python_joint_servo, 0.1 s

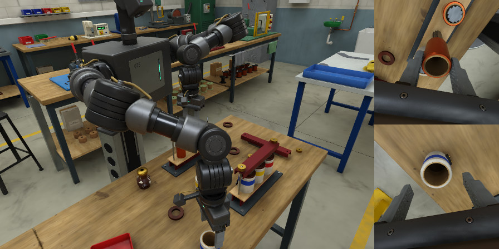R joints 103 31 -127 72 -64 20 80, 618 -368 113, 0 0 -100, -78 63 0, 80. L joints 112 -1 -99 128 -69 11 -50, 333 16 200, 0 0 -100, -100 -1 0, 42. Torso joints 759. Base. Camera 793 -754 695, -46 74 -49, 86 51 -3
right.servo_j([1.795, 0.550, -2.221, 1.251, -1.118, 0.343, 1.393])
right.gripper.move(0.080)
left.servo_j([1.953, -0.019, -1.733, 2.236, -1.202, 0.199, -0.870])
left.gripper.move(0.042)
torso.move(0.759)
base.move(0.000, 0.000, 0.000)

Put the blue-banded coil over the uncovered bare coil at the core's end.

right.servo_j([1.780, 0.549, -2.222, 1.238, -1.108, 0.341, 1.387])
left.servo_j([1.955, -0.018, -1.731, 2.237, -1.202, 0.201, -0.871])
left.gripper.move(0.029)
